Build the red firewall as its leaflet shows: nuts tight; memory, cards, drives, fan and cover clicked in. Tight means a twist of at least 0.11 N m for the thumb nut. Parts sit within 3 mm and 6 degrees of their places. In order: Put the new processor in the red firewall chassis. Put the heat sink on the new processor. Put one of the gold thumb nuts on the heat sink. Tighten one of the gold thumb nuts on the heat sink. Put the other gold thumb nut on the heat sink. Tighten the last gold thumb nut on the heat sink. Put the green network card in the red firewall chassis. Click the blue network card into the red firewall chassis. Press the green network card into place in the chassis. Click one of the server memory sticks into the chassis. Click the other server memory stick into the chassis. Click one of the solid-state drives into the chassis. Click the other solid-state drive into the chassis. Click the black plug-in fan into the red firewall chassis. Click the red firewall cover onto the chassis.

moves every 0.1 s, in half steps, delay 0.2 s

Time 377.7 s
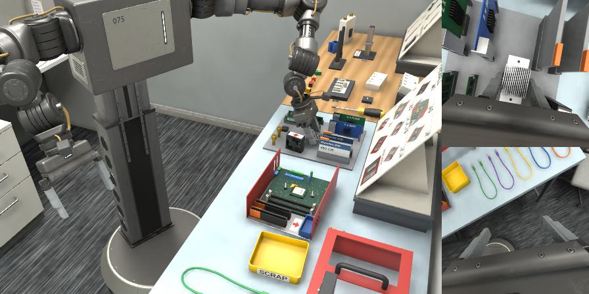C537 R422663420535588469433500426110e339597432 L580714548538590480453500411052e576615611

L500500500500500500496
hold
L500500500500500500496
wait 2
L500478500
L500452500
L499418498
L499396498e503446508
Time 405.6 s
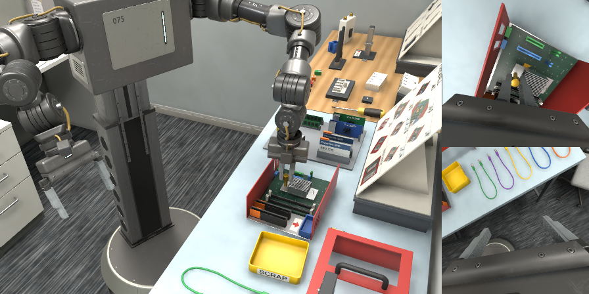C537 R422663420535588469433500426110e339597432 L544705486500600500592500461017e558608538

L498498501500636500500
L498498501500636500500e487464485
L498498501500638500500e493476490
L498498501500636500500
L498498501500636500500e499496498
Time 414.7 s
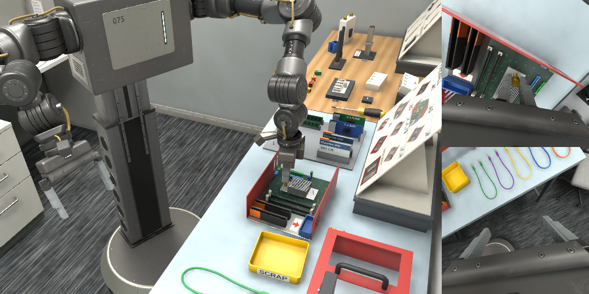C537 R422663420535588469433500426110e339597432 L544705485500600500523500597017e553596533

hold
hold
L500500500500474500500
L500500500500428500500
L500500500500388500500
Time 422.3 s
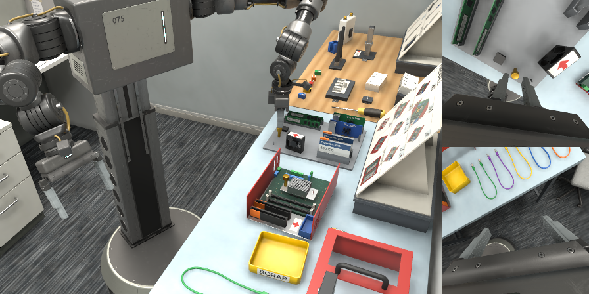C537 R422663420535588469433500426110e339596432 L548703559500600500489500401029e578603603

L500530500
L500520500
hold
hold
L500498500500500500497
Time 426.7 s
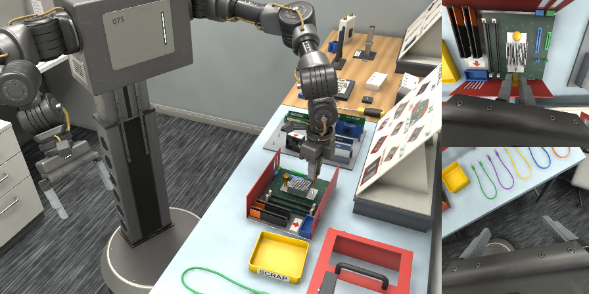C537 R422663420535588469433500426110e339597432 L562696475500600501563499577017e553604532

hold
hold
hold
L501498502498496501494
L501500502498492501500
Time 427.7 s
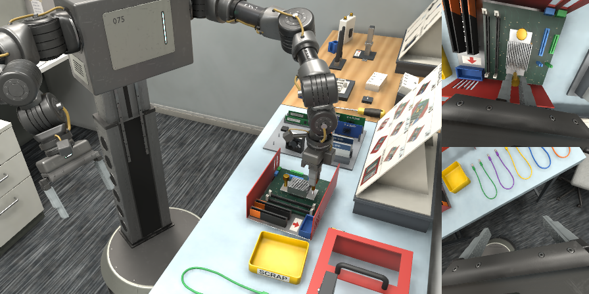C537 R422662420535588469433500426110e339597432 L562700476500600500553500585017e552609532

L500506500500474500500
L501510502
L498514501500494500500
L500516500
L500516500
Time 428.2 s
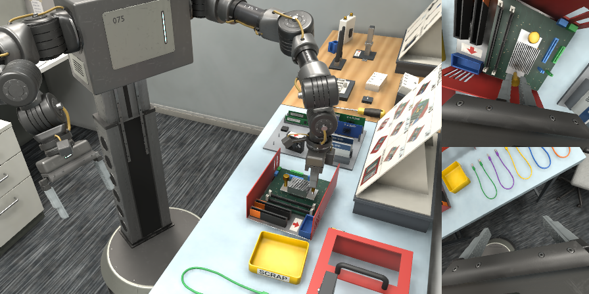C537 R422663420535588469433500426110e339596432 L562702476500600500534500594017e552610531

hold
hold
L500504500500550500500
L500504500500600500500
L500504500500630500500
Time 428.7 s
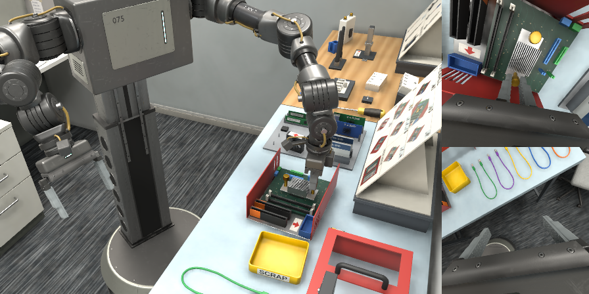C537 R422663420535588469433500426110e339596432 L562704476500600500535500594017e551612531

L500504500500636500500e497468492
L499504498500636500500
L499504498500638500500e495480494
L497504500500636500500e500496497
L497504500500636500500e500500500
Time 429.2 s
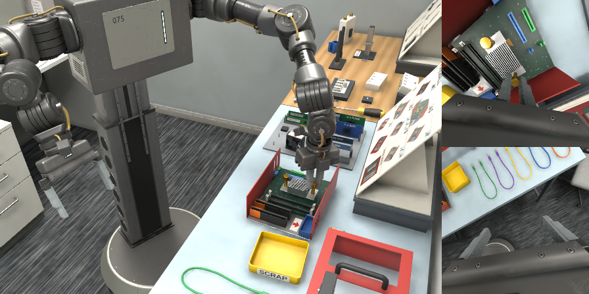C537 R422663420535588469433500426110e339597432 L562704476500600500599500516017e551606530

L497504500500636500500e500502497
L497504500500636500500e499502498
L497504500500638500500e499502498
L496504501500638500500e500502500
L496504501500638500500e502506499
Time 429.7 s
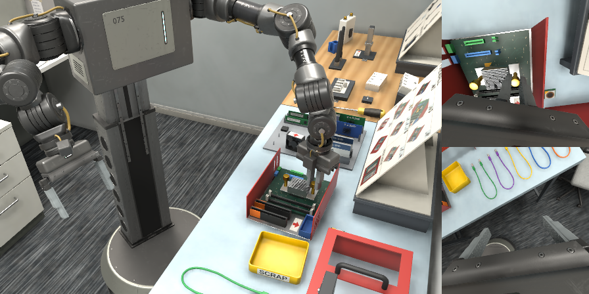C537 R422663420535588469433500426110e339597432 L563704476500600500558500418017e550605530

L496504501500636500500e500504503
L496504501500636500500e500502497
L496504501500636500500e499498498
L496504501500636500500e500500500
L497504502500636500500e502502503
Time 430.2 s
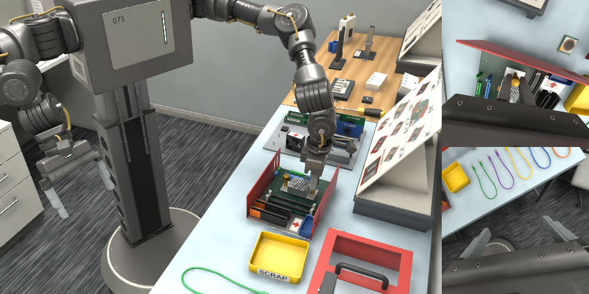C537 R422663420535588469433500426110e339597432 L563704475500600500451500413017e550605529

L497504502500636500500e502502503
L497504502500638500500e503506500
L497504502500636500500e503506500
L497502502500636500500e503504500
L498502504502636499500e500502500
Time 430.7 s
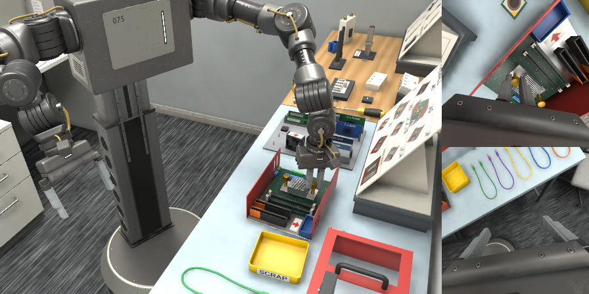C537 R422663420535588469433500426110e339596432 L562704475500600499400500506017e550605529

L498502504502638499500
L500502503500638500500
L500502503500630500500
L500502503500588500500
hold
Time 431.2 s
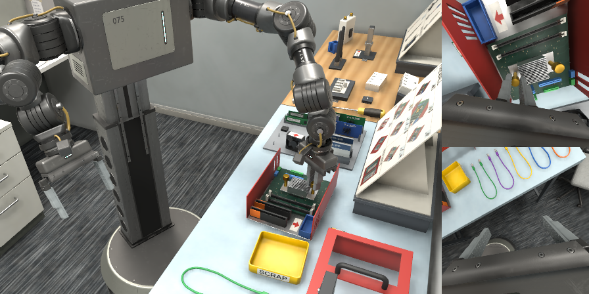C537 R422663420535588469433500426110e339597432 L562704475500600499462500592017e550603529

hold
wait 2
L498502501502500499510
L498502501502500499508
hold
L501502502500498500500
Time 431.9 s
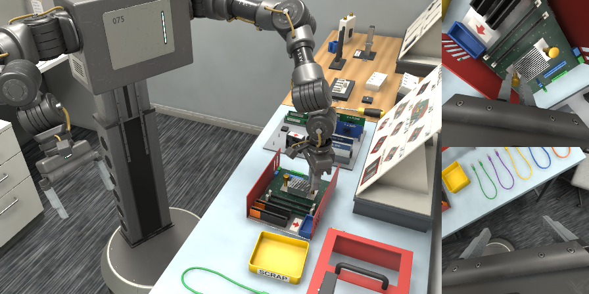C537 R422663420535588469433500426110e339597432 L562704475500600500488500599017e549601528

L502500499500472500500
L502500499500424500500
L500500500500384500500
L501500502500368500500
L500500500500364500500
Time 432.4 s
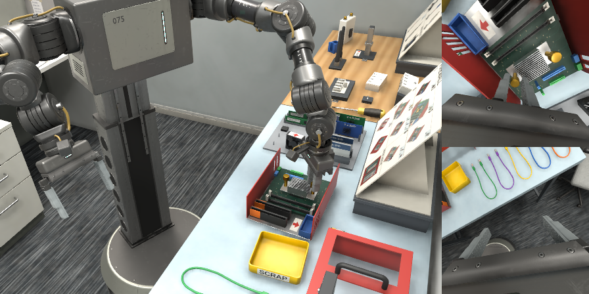C537 R422663420535588469433500426110e339597432 L562705475500600500469500595025e549603528

L500498500500364500500
L500500500500364500500
L500500500500364500500
L501500502500364500500
L500500503500366500500
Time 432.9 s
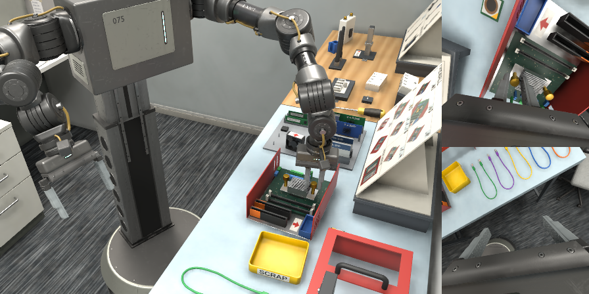C537 R422663420535588469433500426110e339597432 L562704475500600500401500514025e551610530

L501500502500364500500e502508503
L500500500500366500500e500498497
L499498498500366500500e499494496
L497500500500364500500
L498500501500364500500e502502499
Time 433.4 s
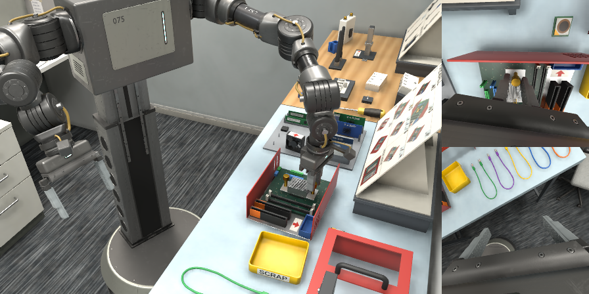C537 R422663420535588469433500426110e339597432 L562705476500600500444500417025e551613531

L501500502500362500500e502498499
L503498500500362500500e500492497
L500500500500364500500e498500494
L497500500500364500500e498500497
L498500501500364500500e500502500
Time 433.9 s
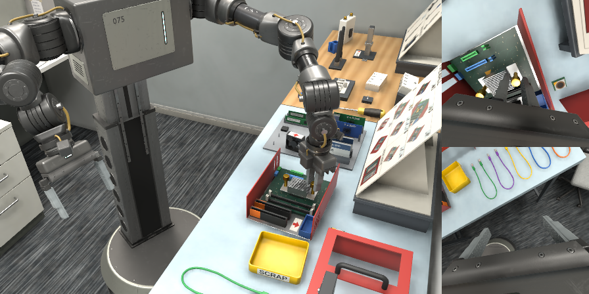C537 R422663420535588469433500426110e339597432 L562705476500600500551500414025e551613531

L500500500500366500500e498500501
L501500502498364501500e503500500
L500500500498362501500e502498499
L500500500500364500500
L500500500501364502500e496512498
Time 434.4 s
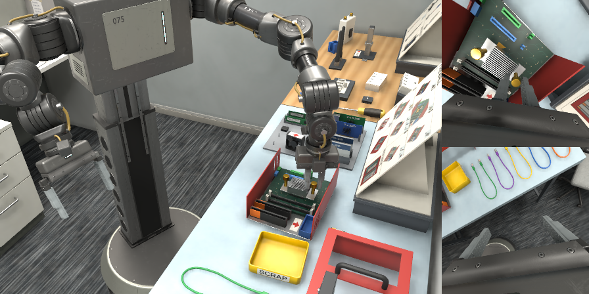C537 R422663420535588469433500426110e339597432 L562705475500600500600500508025e551613531

L500500500500366500500
L500500500500392500494
L500500503500436500500
hold
L498500501500498500494
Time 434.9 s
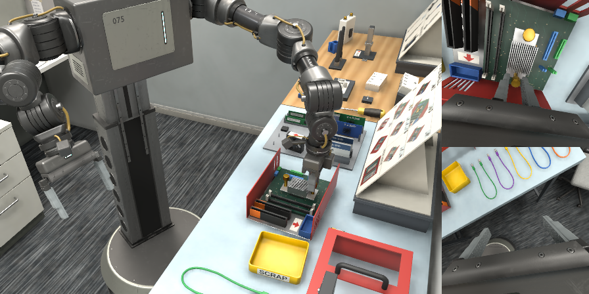C537 R422663420535588469433500426110e339597432 L562705475500600500540500592025e551616531

hold
hold
L500500500500528500500
L500500500500574500494
L500500500500616500500
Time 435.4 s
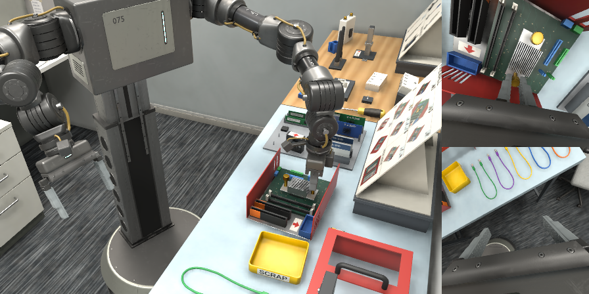C537 R422663420535588469433500426110e339597432 L562704476500600500531500595017e551617532

L500500500500632500500e502472499
L499500498500634500500
L499500498500636500500
L499500498500636500500
L497500500500638500500
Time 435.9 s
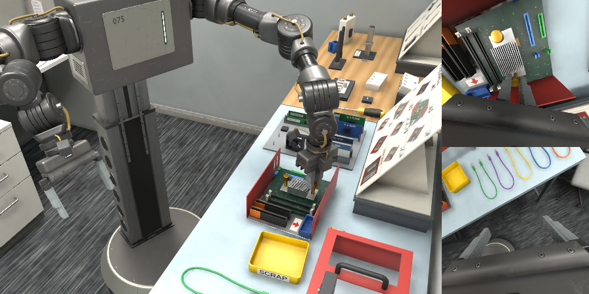C537 R422663420535588469433500426110e339597432 L562704476500600500592500539017e551612531

L497500500500636500500e496470491
L497500500500636500500
L497500500500638500500e496488495
L497500500500638500500
L496500501500636500500e501504502
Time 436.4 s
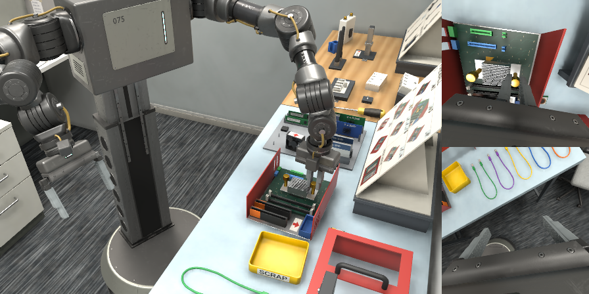C537 R422662420535588469433500426110e339597432 L563705476500600500575500434017e550606530

L496500501500636500500
L496500501500634500500e501504502
L496500501500636500500e500502500
L496500501500636500500e501506504
L496500501500636500500e500500500
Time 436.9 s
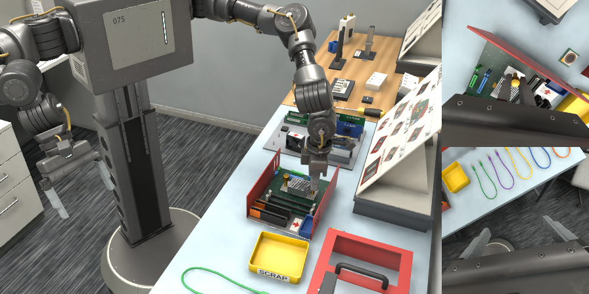C537 R422663420535588469433500426110e339597432 L563705475500600500473500404017e550605529

L497500502500636500500e501498502
L497500502500636500500e501498502
L497500502500636500500e502502503
L497500502500636500500e502504503
L497500502500636500500e501502502
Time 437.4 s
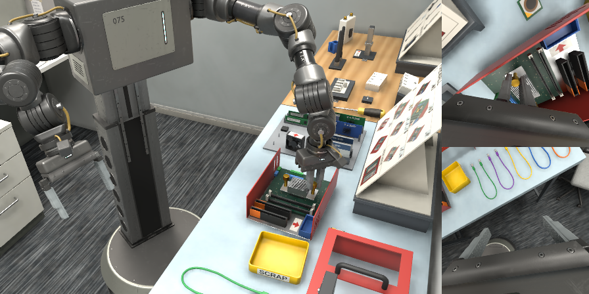C537 R422663420535588469433500426110e339597432 L562705475500600500401500483017e550605529

L497500502500636500500e502502499
L498500501500634500500
L498500501500636500500
L500500503500610500500
L500500503500560500500
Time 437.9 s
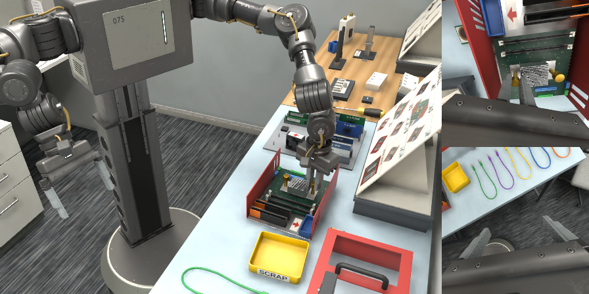C537 R422663420535588469433500426110e339597432 L562705475500600500442500581017e550605529

hold
hold
hold
L498498501500500500510
L498498501500500500508
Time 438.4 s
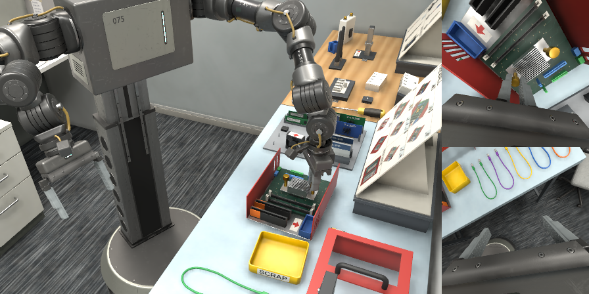C537 R422663420535588469433500426110e339597432 L562705475500600500488500599017e549602528

hold
hold
L502500499500472500500
L502500499500424500500
L500500500500384500500
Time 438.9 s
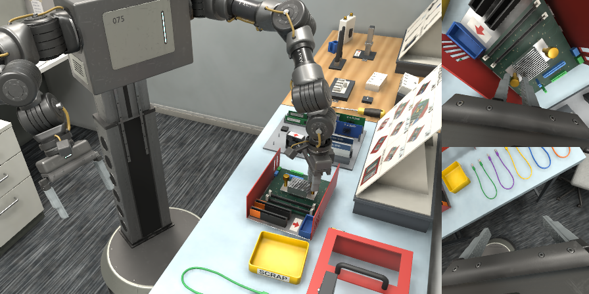C537 R422663420535588469433500426110e339597432 L562704476500600500488500599025e549602528

L501500502500366500500
L501502502500364500500
L501500502500364500500
L500500500500364500500
L500500500500366500500
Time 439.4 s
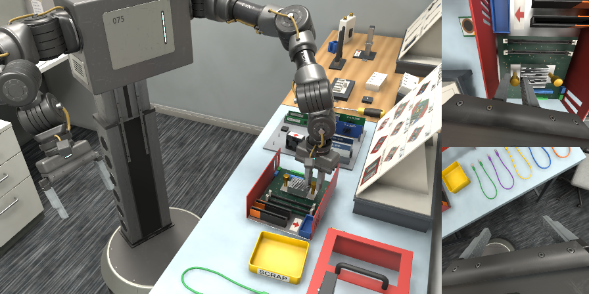C537 R422663420535588469433500426110e339597432 L562704476500600500417500556025e551607530

L500500500500364500500
L498500501500364500500e500516500
L500500500500366500500e499506498
L500500500500364500500e499500498
L500500500500364500500e499500498
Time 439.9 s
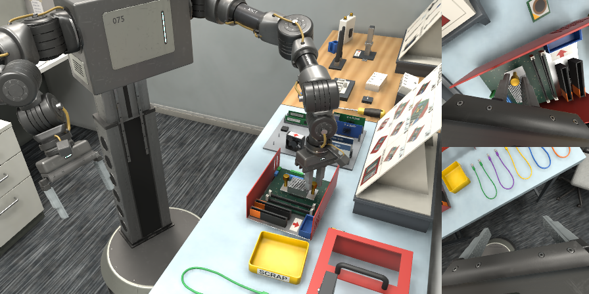C537 R422663420535588469433500426110e339597432 L562705476500600500414500450025e551613531

L500498500500364500500e499496498
L500500500500364500500
L500500500500364500500e498502497
L498500501500362500500e499500498
L500498500500364500500e500494500
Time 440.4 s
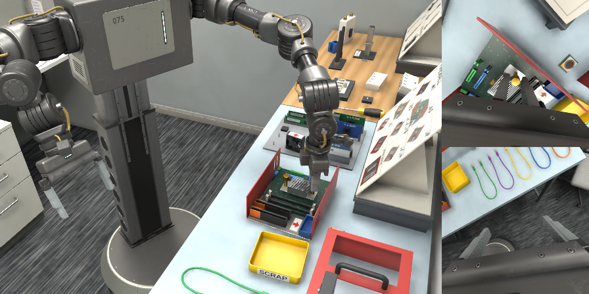C537 R422663420535588469433500426110e339597432 L562704475500600500508500400025e551613531

L500500500498364501500e503498500
L500500500498364501500e503498500
L500500500500364500500e498500501
L498500501500364500500e500502500
L500500500500364500500e499498498
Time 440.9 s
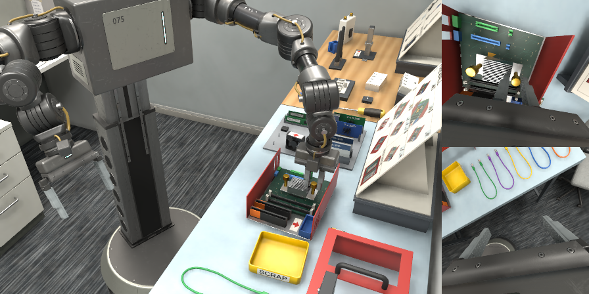C537 R422663420535588469433500426110e339597432 L562704475500600500593500464025e551613531

L500500500500362500500
L500500500500364500500e497504500
L500500503498364501500
L501498502500392500494
L501500502500438500500
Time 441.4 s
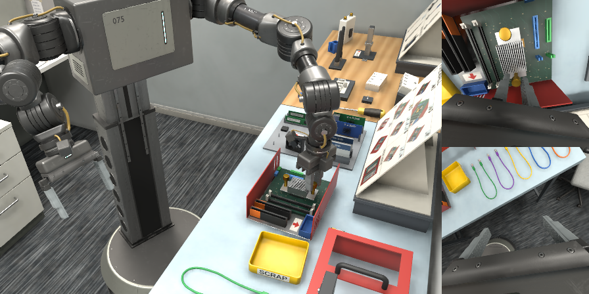C537 R422663420535588469433500426110e339597432 L562705475500600500572500569025e551614531

hold
L500500500500498500494
hold
hold
L500500500500528500500
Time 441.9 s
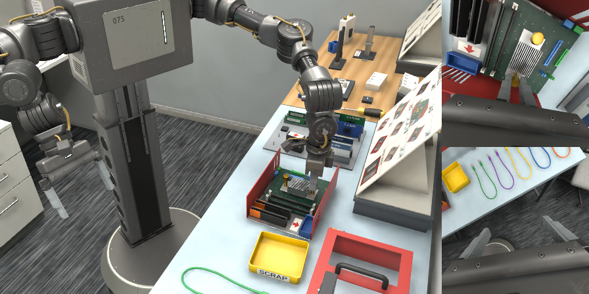C537 R422663420535588469433500426110e339597432 L562705476500600500531500595017e551616531

L500500500500574500494
L500500500500614500500e502476496
L500500500500632500500
L499500498500636500500
L499500498500638500500
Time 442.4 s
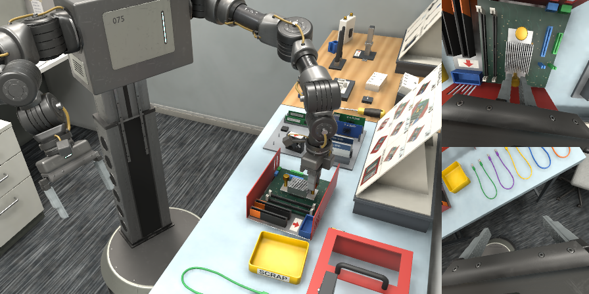C537 R422663420535588469433500426110e339597432 L562705476500600500566500575017e551614531

L499500498500636500500e496466491
L499500498500636500500
L497500500500634500500e497476492
L497500500500636500500e499490496
L497500500500638500500e500500497
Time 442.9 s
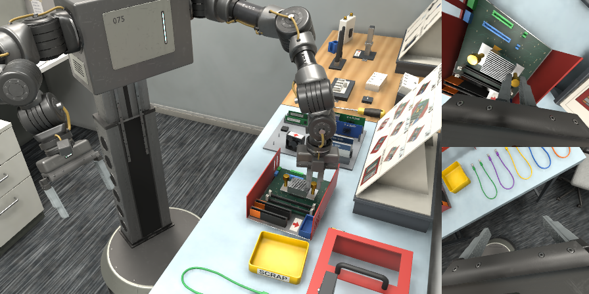C537 R422662420535588469433500426110e339597432 L562705476500600500596500473017e551607530

L497498500500638500500e500504497
L496498501500636500500e500502500
L496498501500634500500e500498497
L496498501500636500500e499498498
L496498501500636500500e499500498
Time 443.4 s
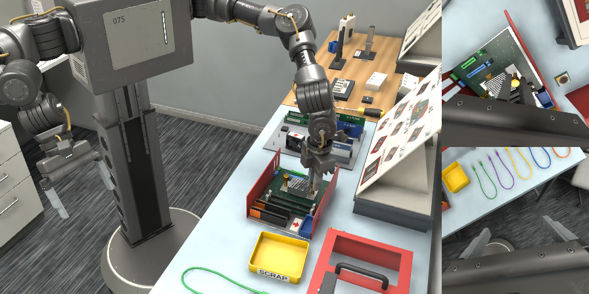C537 R422663420535588469433500426110e339597432 L563705476500600500517500401017e550606530

L496498501500636500500e499500498
L494498502500636500500e500500500
L495498504500636500500e501498502
L495498504500638500500e501498504
L497498502500636500500e501502502
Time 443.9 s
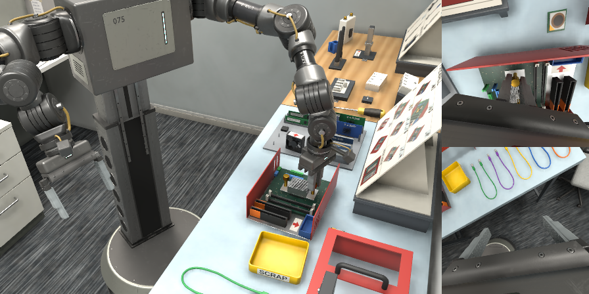C537 R422663420535588469433500426110e339597432 L563705475500600500419500441017e550605529

L497498502500636500500e501504502
L498498504500636500500e503500500
L498498504500636500500e503498500
L500498503500636500500
L500498503500636500500e498486497
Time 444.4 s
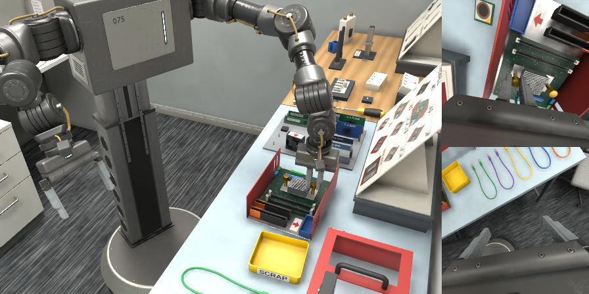C537 R422663420535588469433500426110e339597432 L562705475500600500413500548017e550606529

L500498503500610500500
L500498503500560500500
hold
L501498502500502500500
hold
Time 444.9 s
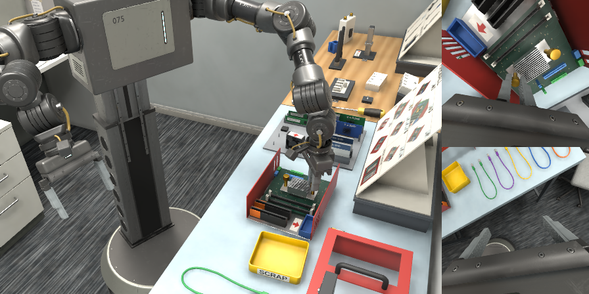C537 R422663420535588469433500426110e339597432 L562705475500600500487500599017e549603529

L501498502500498500510
L501498502500498500508
hold
hold
L497500500500492500500
L499500498500450500500
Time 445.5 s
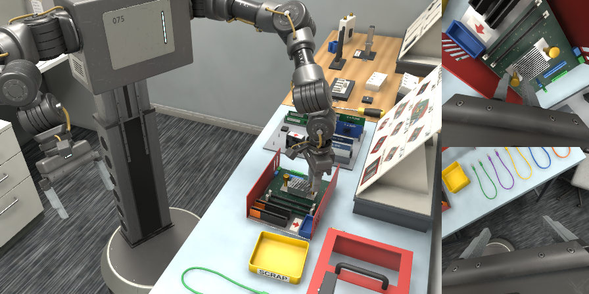C537 R422663420535588469433500426110e339597432 L562705476500600500488500599025e549603529

L499500498500404500500
L501500502500374500500
L501500502500364500500
L501500502500362500500
L500500500500364500500
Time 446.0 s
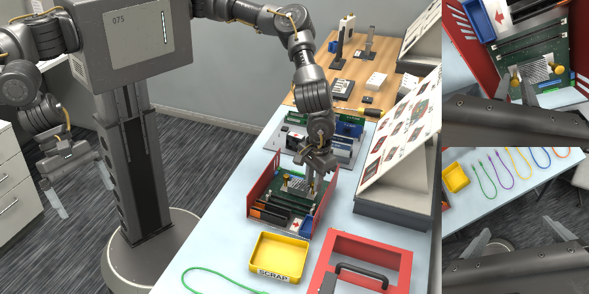C537 R422663420535588469433500426110e339597432 L562704475500600500441500581025e550606529

L498500501500366500500
L500500500500364500500
L500500500500364500500e500514500
L501500502500364500500e501504502
L500500500500364500500e500498500
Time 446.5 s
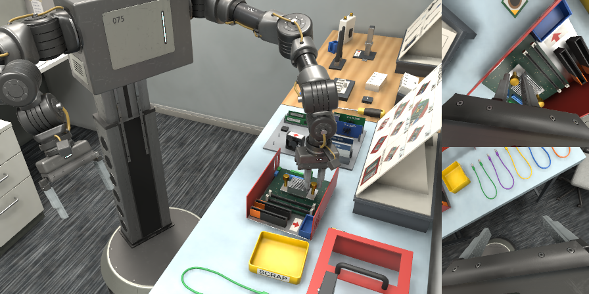C537 R422663420535588469433500426110e339597432 L562704475500600500402500481025e551613531

L500498500500364500500e500500500
L499500498500364500500e498500497
L500500500500364500500e500500500
L500500500500364500500e500498503
L501498502500364500500e501500502
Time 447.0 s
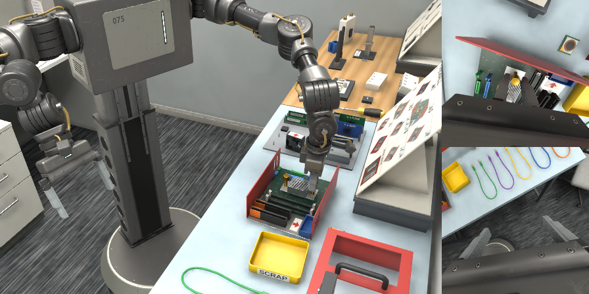C537 R422663420535588469433500426110e339597432 L562704475500600500475500403025e551613531

L498500501500364500500e500500500
L498500501500364500500e499502496
L500500500500364500500e498502501
L500500500500362500500e498500501
L500500500500364500500e498498501
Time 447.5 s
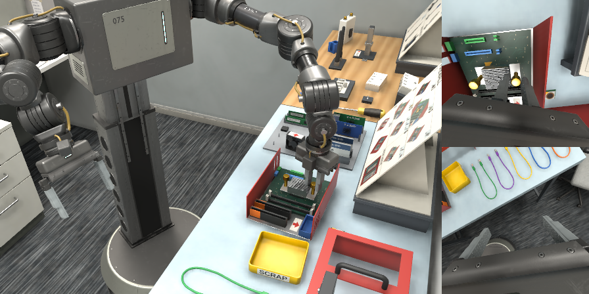C537 R422663420535588469433500426110e339597432 L562705476500600500576500435025e551613531

L500498500498366501500e503498500
L500500500498364501500e502500499
L501500502500364500500e498502501
L498500501501364502500
L500500500500370500494
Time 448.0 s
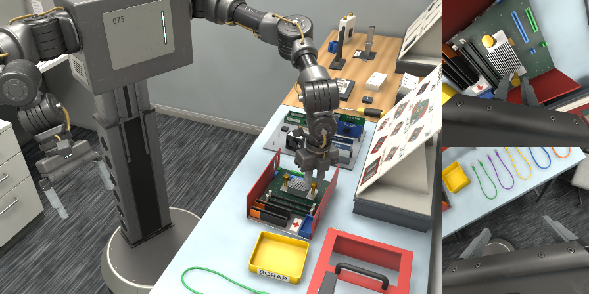C537 R422663420535588469433500426110e339597432 L562704475500600500591500541025e551613531

L501500502500414500500
L501500502500462500500
L500498500500492500494
L498500501
L498500501500502500494
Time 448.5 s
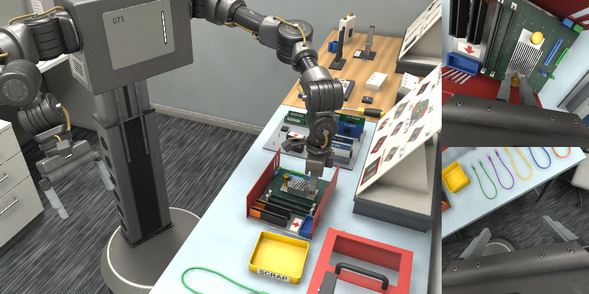C537 R422663420535588469433500426110e339597432 L562704475500600500531500595019e551616531

L498500501500510500500
L498500501500550500494e502486499
L498500501500596500500
L498500501500628500500
L498500501500638500500
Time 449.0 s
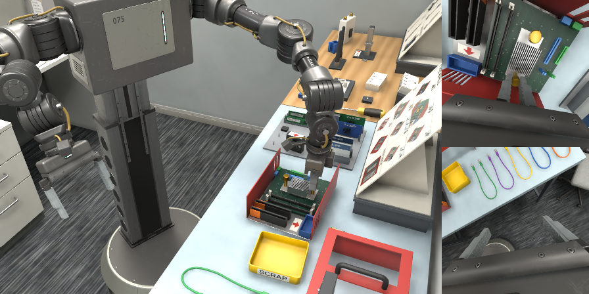C537 R422663420535588469433500426110e339597432 L562704476500600500541500591017e551616531

L497500500500638500500e500472493
L497500500500636500500
L497500500500636500500
L497500500500636500500
L497500500500636500500
